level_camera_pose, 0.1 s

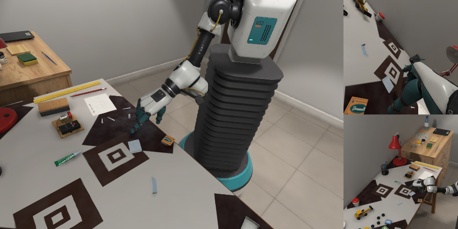R -55 460 509, -31 95 0, -69 -22 -69, 72, tips 15 -12 123, 15 105 124, 6 44 74, -10 40 66, -21 39 59. Camera 547, 5 62 78, 100 -7 0
R486615377469595500431478431072t500500500i500500500m500500500r500500500l500500500

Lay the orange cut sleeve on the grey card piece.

R493617378468594508437485424072
